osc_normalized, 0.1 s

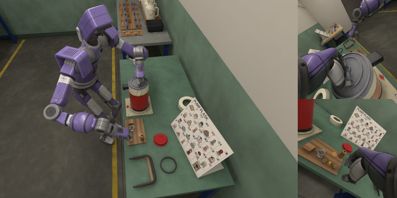R 460 -375 117, -1 -1 -100, 87 49 -1, 30, tips 15 24 125, 24 69 126, 7 69 126, -10 40 66. L 409 -2 268, -2 -2 -100, -49 87 -1, 11, tips 18 -29 106, 18 -64 108, 6 -45 63, -10 -43 56. Base. Camera 811 -833 1122, -24 62 -75, 93 36 0

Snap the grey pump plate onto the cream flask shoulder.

[0.000, 0.000, 0.000, 0.000, 0.000, 0.000, 0.38, 0.000, 0.000, 0.000, 0.000, 0.000, 0.000, 0.000, 0.000, 0.000, 0.000, 0.000, 0.000, 0.005, -0.001, 0.006, 0.000, 0.000, 0.000, 0.72, -0.001, 0.006, 0.001, -0.001, -0.007, 0.000, 0.000, 0.000, 0.000, 0.000, 0.007, 0.000, 0.000, 0.000, 0.000]
